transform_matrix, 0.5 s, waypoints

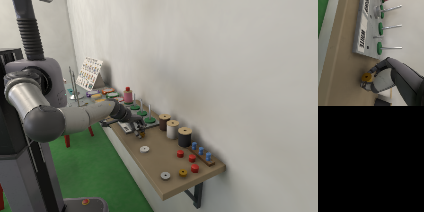R 467 -72 16, 46 -23 -86, 46 89 0, 13, tips 13 20 105, 13 55 106, 5 36 62, -8 33 55. Base. Camera 491 -835 462, 7 92 -38, 100 -7 -1
matrix: -0.763 0.455 0.458 0.467 0.390 0.890 -0.235 -0.072 -0.515 -0.001 -0.857 0.016; gripper: 0.013; thumb: 0.013 0.020 0.105; index: 0.013 0.055 0.106; middle: 0.005 0.036 0.062; ring: -0.008 0.033 0.055
base: 0.000 0.000 0.000

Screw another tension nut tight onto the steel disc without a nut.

matrix: -0.806 0.455 0.378 0.467 0.411 0.890 -0.195 -0.072 -0.426 -0.002 -0.905 0.025; gripper: 0.000; thumb: 0.014 0.033 0.102; index: 0.015 0.042 0.102; middle: 0.005 0.036 0.058; ring: -0.008 0.034 0.050
